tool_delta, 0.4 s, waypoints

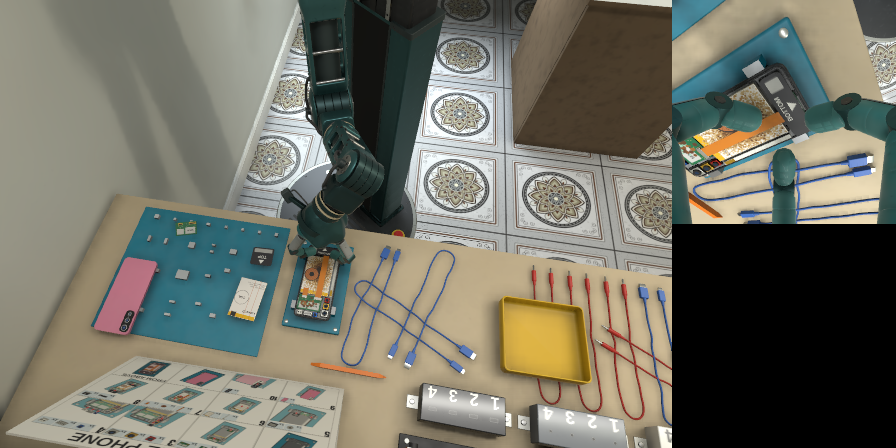R -35 808 384, 0 100 -2, 94 1 34, 36, tips 0 -27 136, 22 13 136, -22 13 136. Base. Camera 860, -1 88 48, 100 1 0

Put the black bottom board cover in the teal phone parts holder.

R499503506499500500501t500500501i501500501m499500501 B500500500
